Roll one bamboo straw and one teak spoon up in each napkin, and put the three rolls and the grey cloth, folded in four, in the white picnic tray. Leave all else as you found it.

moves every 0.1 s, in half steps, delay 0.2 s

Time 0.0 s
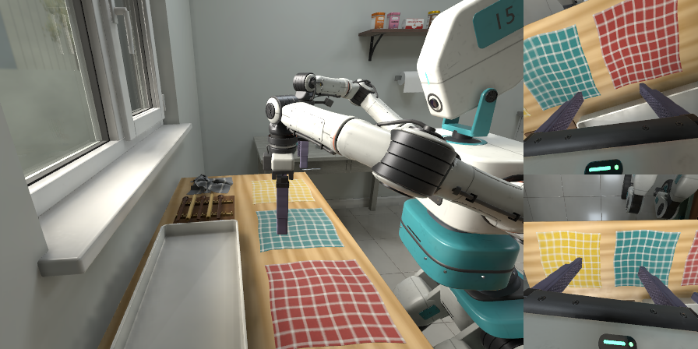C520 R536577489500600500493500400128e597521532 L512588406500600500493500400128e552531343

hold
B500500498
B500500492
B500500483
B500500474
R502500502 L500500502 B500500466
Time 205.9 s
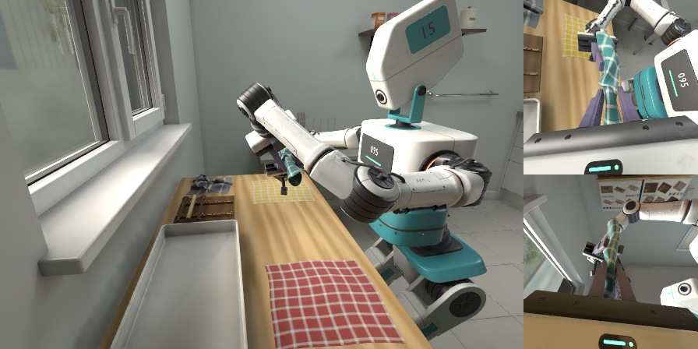C520 R519562458499448415598483509017e557578578 L521565444537573557586450508032e547553365

L500500500500500500496
hold
L500500500500500500496
hold
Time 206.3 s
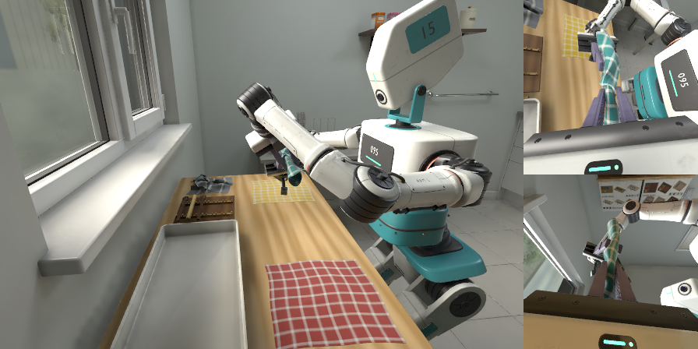C520 R519562458499448415598483509017e557578578 L521565444537573557586450508024e547553365

L500500500500500500496
hold
L500500500500500500496
hold
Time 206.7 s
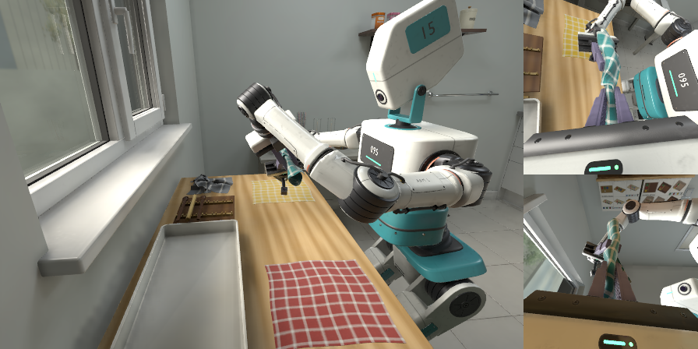C520 R519562458499448415598483509017e557578578 L521565444537573557586450509018e547553365

L500500500500502500496
hold
hold
R500500500500500500517 L502498500
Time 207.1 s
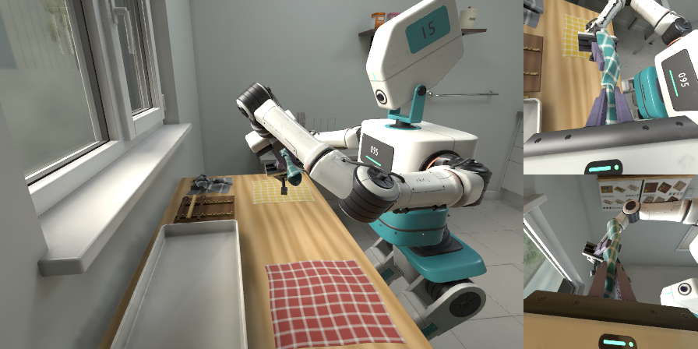C520 R519562458499448415598483509017e557578578 L521565444537574557586450508017e547553366

hold
hold
L500500500
hold
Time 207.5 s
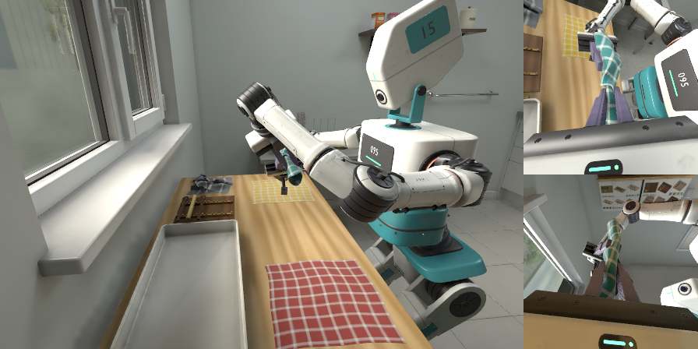C520 R519562458499448415598483509034e557578578 L521565444537574556586450508017e547553366

hold
hold
hold
hold
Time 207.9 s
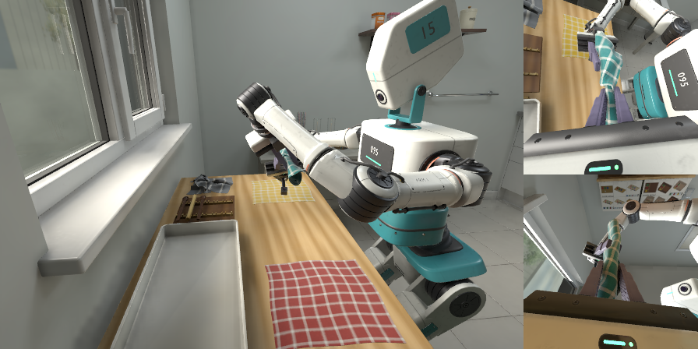C520 R519562458499448415598483509034e557578578 L521565444537573557586450508017e547553366

hold
hold
hold
hold
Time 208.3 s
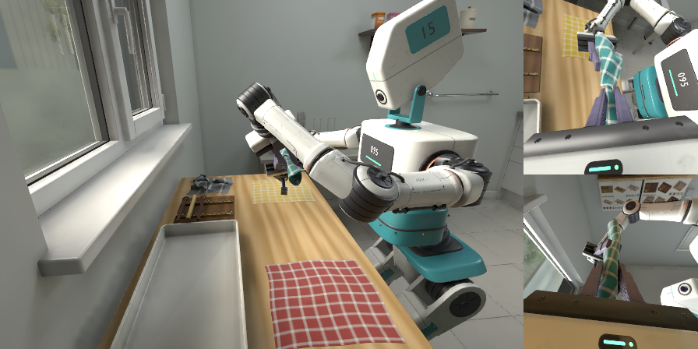C520 R519562458499448415598483509034e557578578 L521565444537573557586450508017e547553366

hold
hold
hold
hold
